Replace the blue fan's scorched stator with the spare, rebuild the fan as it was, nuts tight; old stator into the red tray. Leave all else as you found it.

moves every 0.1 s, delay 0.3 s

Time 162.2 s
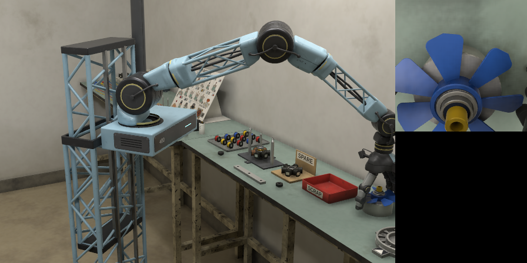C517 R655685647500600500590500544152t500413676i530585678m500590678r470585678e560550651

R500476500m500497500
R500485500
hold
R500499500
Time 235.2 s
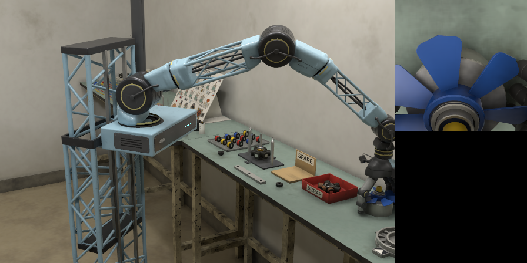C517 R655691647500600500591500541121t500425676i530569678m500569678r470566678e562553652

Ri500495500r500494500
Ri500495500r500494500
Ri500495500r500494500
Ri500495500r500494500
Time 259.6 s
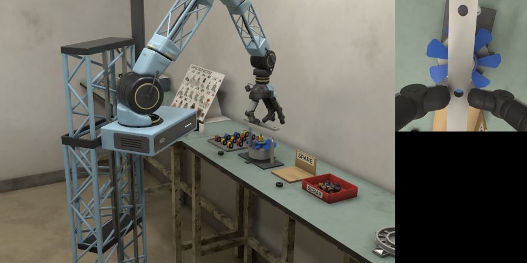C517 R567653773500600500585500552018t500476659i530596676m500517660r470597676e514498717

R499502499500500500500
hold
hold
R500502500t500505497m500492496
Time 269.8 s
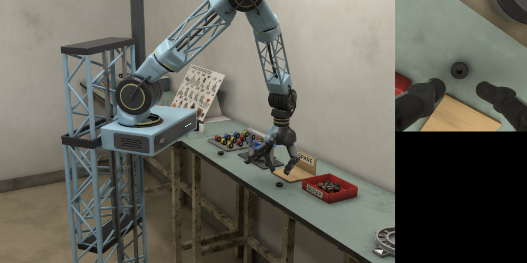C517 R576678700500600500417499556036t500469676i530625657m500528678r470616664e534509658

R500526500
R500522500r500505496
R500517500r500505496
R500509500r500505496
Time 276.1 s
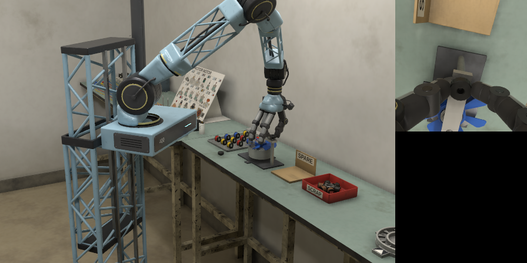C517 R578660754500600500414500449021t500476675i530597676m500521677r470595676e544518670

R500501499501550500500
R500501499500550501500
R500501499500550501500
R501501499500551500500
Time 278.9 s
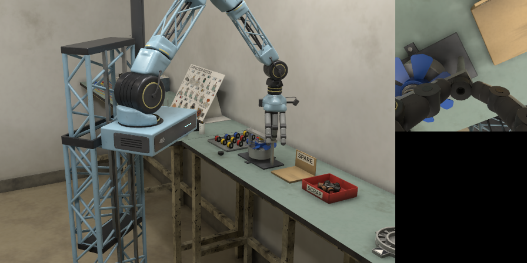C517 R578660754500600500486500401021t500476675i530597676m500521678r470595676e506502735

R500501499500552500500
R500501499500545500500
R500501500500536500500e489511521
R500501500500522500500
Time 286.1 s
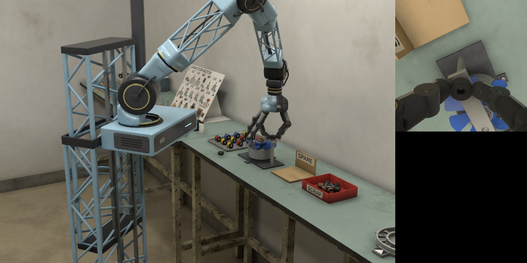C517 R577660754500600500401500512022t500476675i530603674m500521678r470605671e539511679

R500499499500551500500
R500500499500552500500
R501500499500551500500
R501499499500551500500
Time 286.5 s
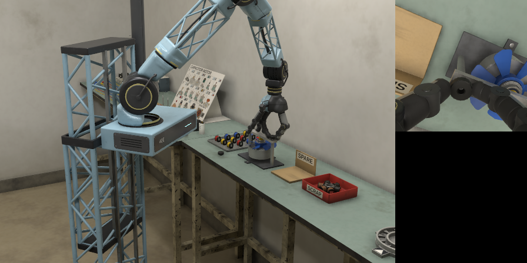C517 R577660754500600500434499575022t500476675i530607671m500522678r470598675e533506689

R500499499500552500500
R500500499500553500500
R500500499500553500500
R500500499500553500500
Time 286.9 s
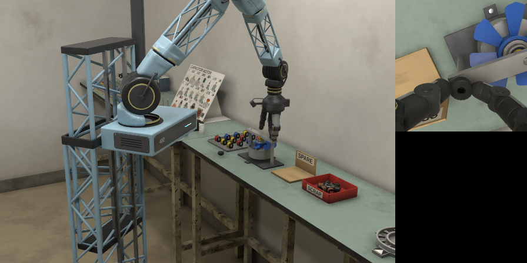C517 R577660754500600500505500600022t500476675i530608671m500522678r470598675e527503698

R500500499500553500500
R500500499500553501500
R500500499500554500500
R500500499500554500500
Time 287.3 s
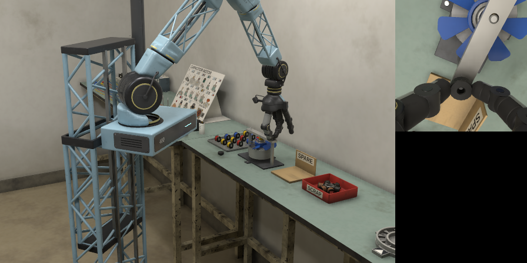C517 R577660754501600500574499567022t500476675i530608671m500522678r470598675e522501708

R500499500500553500500
R500500500500553500500
R500500499500553500500
R500500499500554500500
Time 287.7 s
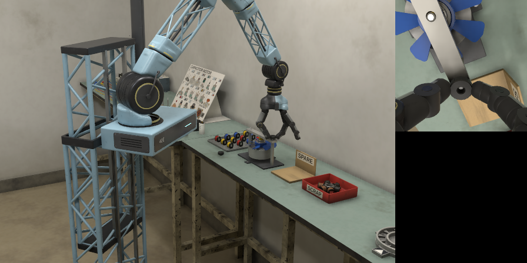C517 R578660754500600500600500494022t500476675i530608670m500521678r470598675e516500717

R500500500500554500500
R500500500500553500500
R500500500500553500500
R500500500500553500500
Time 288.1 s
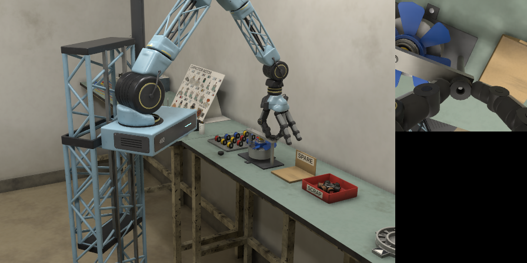C517 R578661754500600500565500424022t500476675i530608670m500521678r470598675e511501726

R500500500500553500500
R500500500500553500500
R500500499500552500500
R501500499500551500500
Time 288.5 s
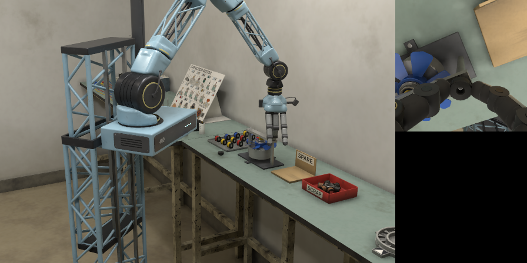C517 R578661754500600500492500400022t500476675i530608670m500521678r470598675e506502736

R501500499500551500500
R501500499499549500500
R501500499499541500500
R501500499500530500500
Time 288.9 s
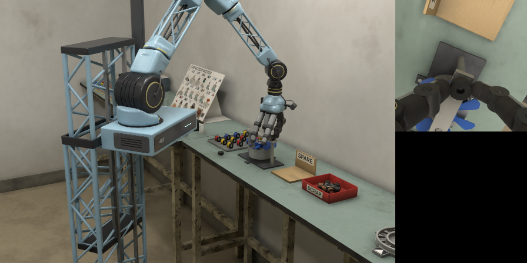C517 R578661754499600500425500434022t500476675i530608670m500521678r470598675e501505745

R501500499500515500500
hold
hold
R500500500500500500500
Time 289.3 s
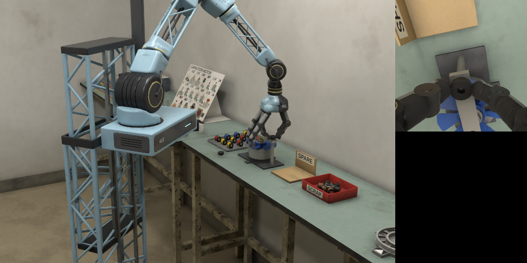C517 R578660754499600500402499483022t500476675i530608670m500521678r470598675e496509753

hold
Rm500482493r500500499
hold
hold
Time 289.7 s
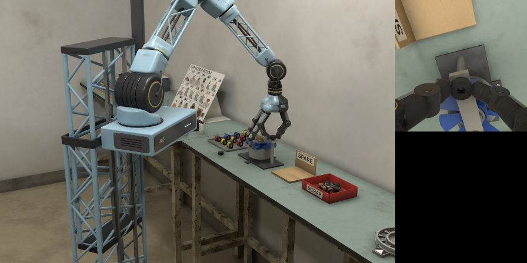C517 R578660755499600500401499485022t500476675i530608670m500521678r470598675e496510754

R500500499500498500500t500505499m500491497r500500501e499501502
R500500498500497500500t500501500m500499500r500500501e497502504
R500500499500496499500t500499500m500501500e497503505
R500500499500495499500e497503505
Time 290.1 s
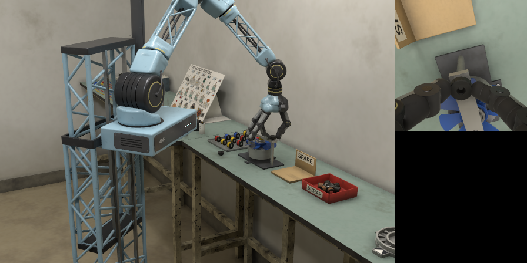C517 R578660754499600500401499484022t500476675i530608670m500521678r470598675e496510754

R500500499500486500500t500499500m500500499
R500501499500474500500t500499500m500500499
R500500500500461500500t500495500m500504500
R500499500500453500500m500504500
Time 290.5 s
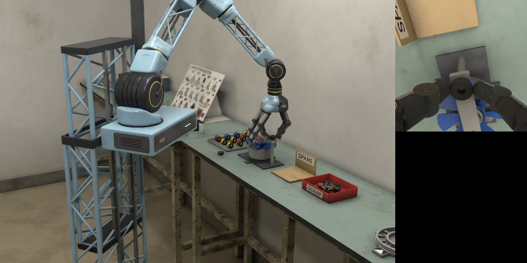C517 R578660754500600500403500477026t500475676i530608670m500524678r470598676e495511756

R500499500500449500500i500501499r500502499
R500500500500448500500t500499500i500508494r500513492
R499500500500448500500i500511492r500519488
R499499500500449500500i500511492r500518488
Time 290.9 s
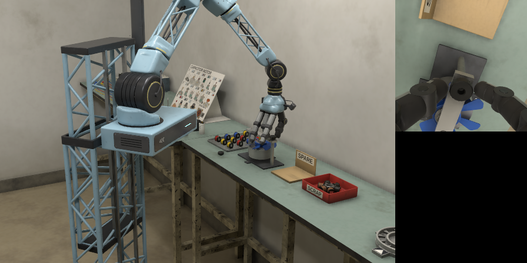C517 R578661754500600500432500427033t500471676i530608670m500527678r470598676e498507749

R500499500500449500500i500507495r500513490
R500499500500448500500i500505496r500509492
R500500500500447500500t500499500i500505495r500507494
R499500499500446500500i500506495
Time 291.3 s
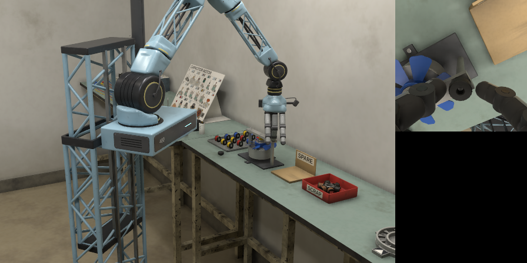C517 R578661754500600500502500400035t500470676i530616664m500528678r470616664e504503739

R499499499500446500500i500505496
R500499500500447500500
R500499500500447500500i500504496
R500500500500446500500e512499480
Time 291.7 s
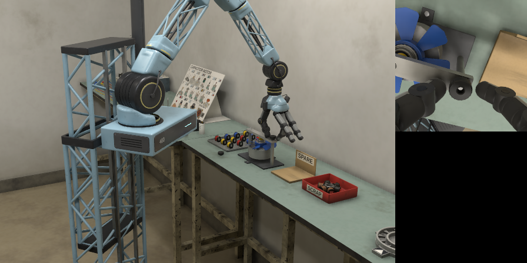C517 R578661754500600500573499432035t500470676i530620661m500528678r470624657e509501730

R499500499500446500500
R499499499500447500500i500504496
R500499499500447500500i500503497
R500499499500447500500
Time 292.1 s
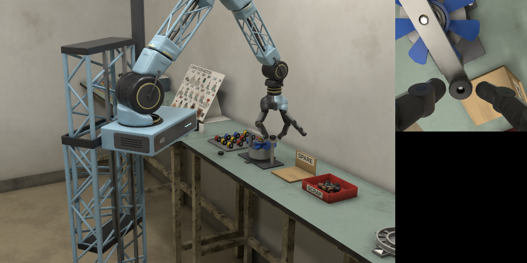C517 R578661754501600500600499505035t500469676i530621660m500528678r470625657e514500720

R500500500499447500500
R500500499499446500500i500503497
R500500499500446501500
R501500499500447501500
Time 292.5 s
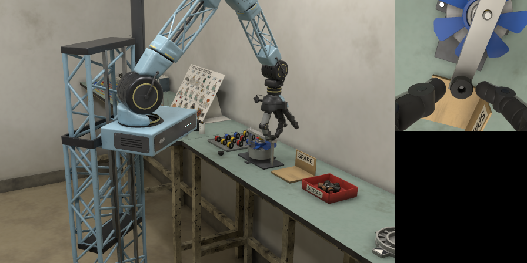C517 R577660754501600500567499575035t500469676i530620661m500528678r470625657e520500711

R501500500500449500500i500503497
R500500501500449500500
R499500500500449500500i500503497
R500500499500449500500i500503497
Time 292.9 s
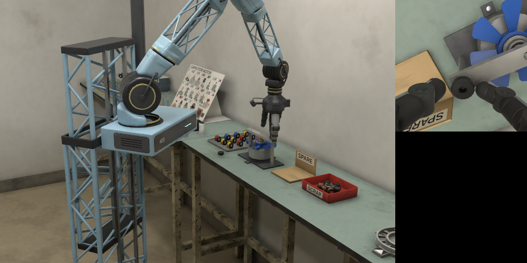C517 R578660754500600500493500600035t500469676i530619662m500528678r470625657e526502701

R500500499500449500500i500503497
R500500500500449500500
R501500500500450500500
R500500500500451500500e512510482
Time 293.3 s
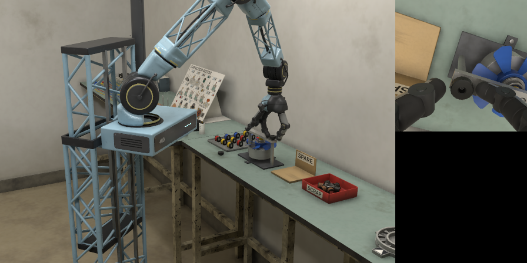C517 R578660754500600500426500567035t500469676i530617664m500528678r470625657e532505691

R500500500500451500500i500506495
R499500500500451500500
R500500500500452500500
R500500500500453500500i500505496e515518476
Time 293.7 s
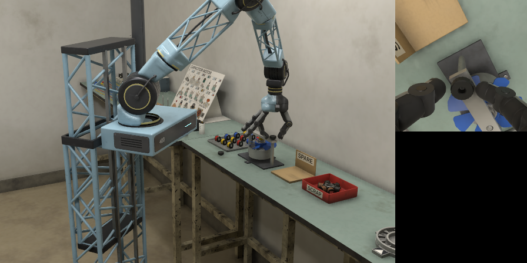C517 R578660754500600500400500500035t500469676i530616665m500528678r470625657e537510682

R500500500500455500500i500505496
R500500499500461500500i500505496e512517480
R499500500500469500500i500504496
R499500500500483500500
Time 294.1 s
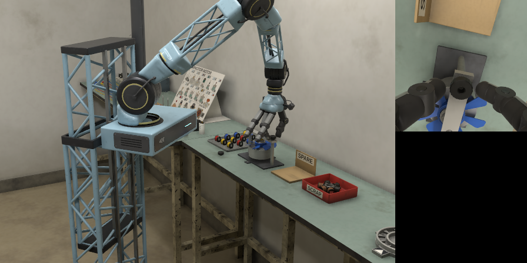C517 R578660754499600500425499434035t500469676i530620662m500528678r470625657e543516673

hold
hold
Rt500502500m500498500
R500500500500502500500t500505500m500495500
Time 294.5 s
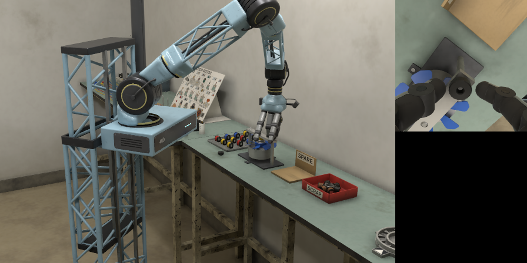C517 R578660754499600499454499411035t500469676i530624658m500528678r470625657e547522667

R500500500500503500500
R500500500500503500500t500505500m500495500
R499500500500503500500t500505500m500495500
Rt500505500m500495500
R500499500500502500500t500502499m500497499
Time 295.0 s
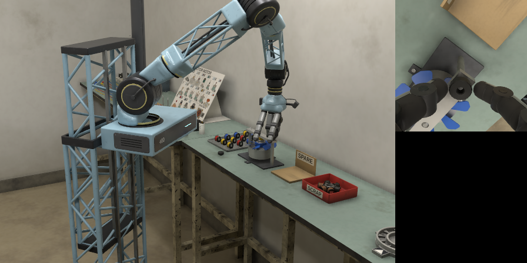C517 R578660754499600499452499412029t500473676i530624657m500524678r470625657e547521667

R500500500500505500500t500506498i500496504m500491497r500497503
R500500500500514500500t500510496i500493506m500484493r500493506
R500500500500525500500t500511496i500493506m500482493r500493506
R500499500500536500500t500512496i500492506r500492506
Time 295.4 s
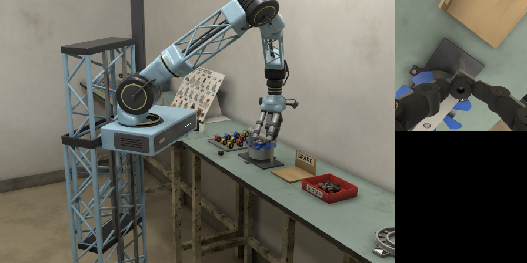C517 R578660754500600499449499414024t500475676i530624657m500522679r470625657e546521668

R500499500500544500500i500492506r500492506
R500499500500547500500i500492506r500492506
R500499500500548500500i500492505r500492505
R500500499500549500500i500492505r500492505
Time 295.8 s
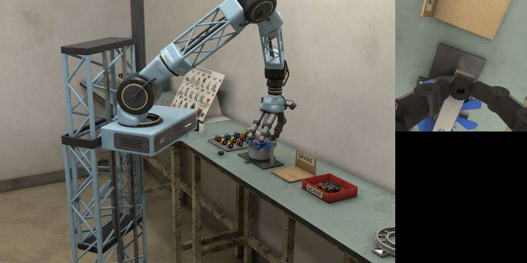C517 R578660754499600499423499436022t500476675i530617663m500521678r470617663e544517672

R500499500500549500500i500492505r500493504
R500499500500549500500i500492505r500492504
R500499500500549500500
R500499500500550500500r500494503
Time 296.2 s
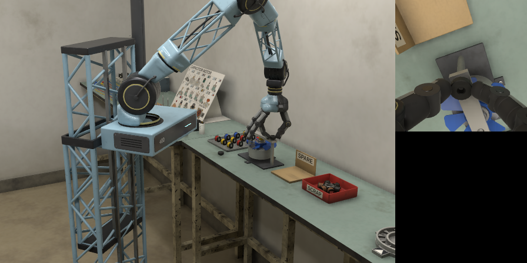C517 R578660754499600500400499502022t500476675i530607670m500521678r470607670e539511680

R500500499500551500500r500494503
R500499500500551500500
R500499500500551500500
R500500500500551500500
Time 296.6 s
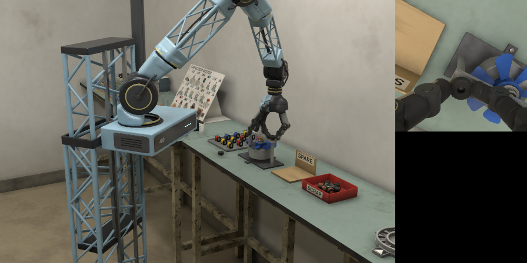C517 R577660754499600500427499569022t500477675i530600675m500521678r470600674e533506689

R500499499500552500500
R500500499500552500500
R500500499500553500500
R500499499500553500500
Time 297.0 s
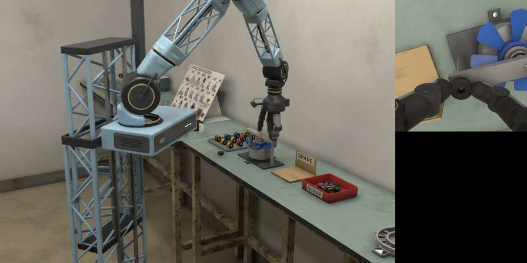C517 R577660754500600500495500600022t500477675i530600675m500521678r470595676e527503699

R500500499500554500500
R500500499500554500500
R500500499500553500500
R500500499500553500500
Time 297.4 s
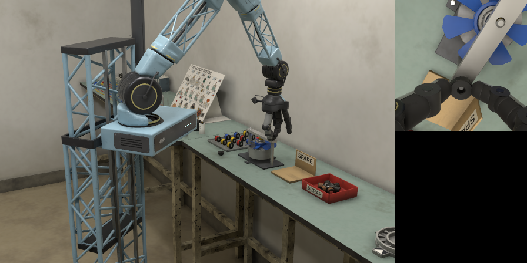C517 R577660754500600501567500574022t500477675i530600675m500522678r470595676e522501708

R500500499500553500500
R500500499500554500500
R500500499500554500500
R500500499500553500500
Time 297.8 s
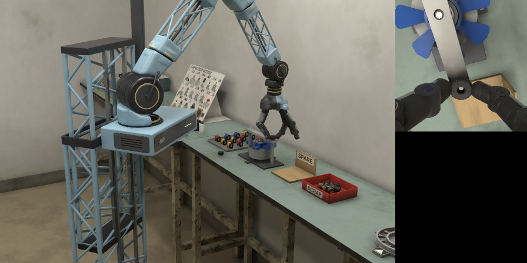C517 R578661754500600501600500504022t500477675i530600675m500521678r470595676e516500717

R500500499500553500500
R500500499500553500500
R500500499500553500500
R500500499500553500500
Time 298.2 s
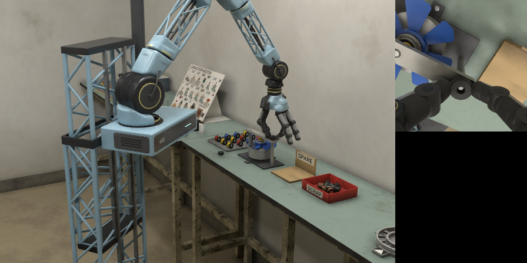C517 R578660754500600500573500431022t500476675i530600675m500521678r470595676e511501727

R500500499500552500500
R500500499500551500500
R500500499500551500500
R500500500500551500500
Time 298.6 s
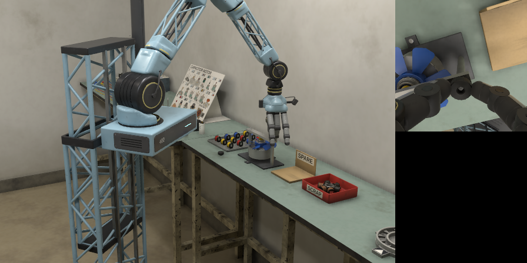C517 R578660754500600500502500400022t500476676i530600675m500521678r470595676e505502736

R500500500500551500500
R500500500500549501500
R500500500500542500500
R500500499500531500500
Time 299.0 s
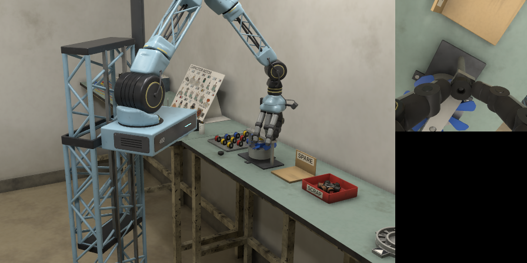C517 R578661754500600500433500426022t500476676i530600675m500521678r470595676e500506746

R500500499500516500500
R500500500500505500500
R500500500
hold
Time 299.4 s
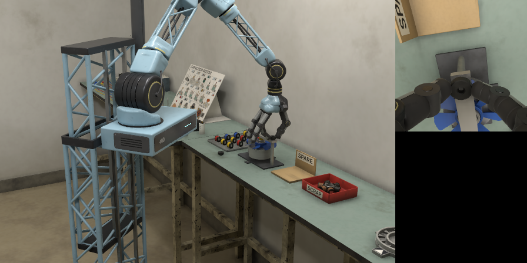C517 R578660754500600500402500479022t500476675i530600675m500521678r470595676e496509753

Rt500507498m500487496
R500500499500499500500t500502499m500496499
R500500499500498500500t500499500m500501500
R500500500500498500500
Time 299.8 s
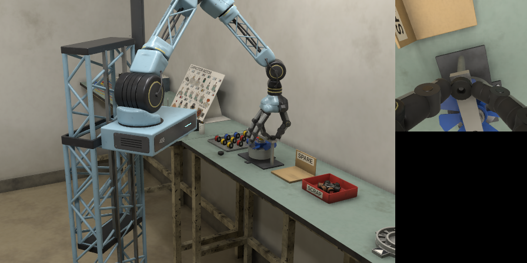C517 R578661754500600500401500483022t500476675i530600675m500521678r470595676e496510754

R500500500500495500500t500499500
R500500500499485500500t500499500m500501500
R500500500499473500500t500496500m500503500
R500500500500460500500t500494500i500509494m500505500r500511494
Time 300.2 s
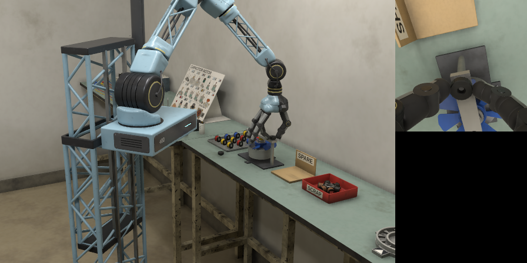C517 R578661754500600500402500480025t500475676i530600675m500523678r470595676e496510754

R500499499500452500500t500495500i500514491r500517491e511490480
R500499499500449500500t500498500i500519487r500523486
R499499501500448500500i500516489m500501500r500516489
R500499500500448500500i500511491r500510492
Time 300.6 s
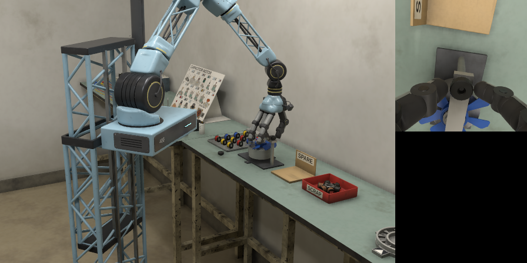C517 R578661754500600499421500439032t500471676i530603673m500527678r470600674e498508749

R500500499500449500500i500507494r500507494
R499500500500449500500r500506495
R499499500500448500500
R500499500500448501500
